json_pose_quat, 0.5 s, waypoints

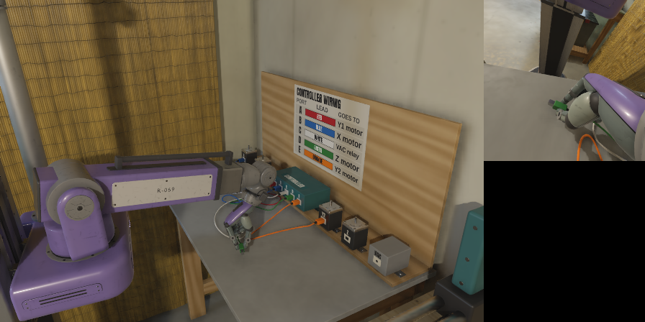R 463 81 47, 8 -32 -94, -96 24 -16, 0, tips 15 38 122, 16 61 122, 7 32 73, -8 28 66, -17 31 57. Base. Camera 195 -793 716, 28 88 -39, 95 -32 -4
{"arm": {"position": [0.463, 0.081, 0.047], "rotation": [0.066, 0.597, -0.784, 0.156], "gripper": 0.000, "thumb": [0.015, 0.038, 0.122], "index": [0.016, 0.061, 0.122], "middle": [0.007, 0.032, 0.073], "ring": [-0.008, 0.028, 0.066], "little": [-0.017, 0.031, 0.057]}, "base": [0.000, 0.000, 0.000]}

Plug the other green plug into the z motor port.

{"arm": {"position": [0.465, 0.075, 0.059], "rotation": [0.067, 0.597, -0.784, 0.156], "thumb": [0.018, 0.057, 0.114], "index": [0.019, 0.044, 0.117], "middle": [0.007, 0.032, 0.070], "ring": [-0.008, 0.028, 0.063], "little": [-0.016, 0.031, 0.058]}}
